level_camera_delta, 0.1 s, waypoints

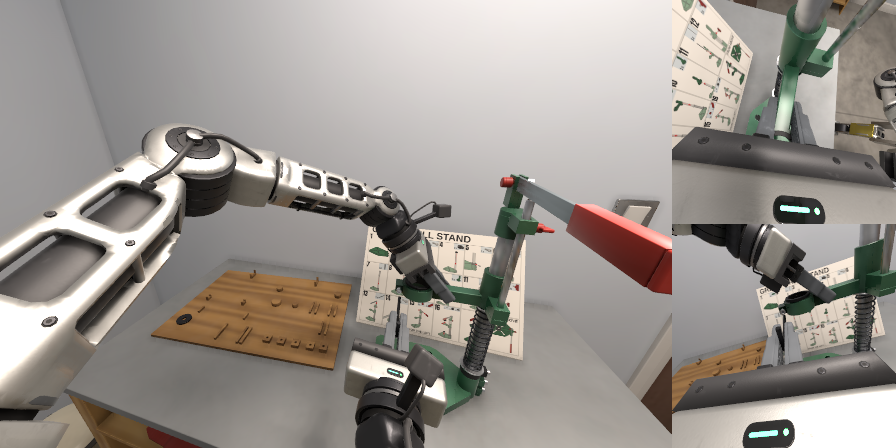R 100 273 286, 31 -1 95, 95 7 -31, 4. L 209 268 358, 64 75 -19, -30 1 -95, 20. Base. Head 22 20. Camera 511, 0 34 94, 100 0 0

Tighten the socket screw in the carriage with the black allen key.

R502500504500500499496 L500500500500500500480 B500500500 E499500
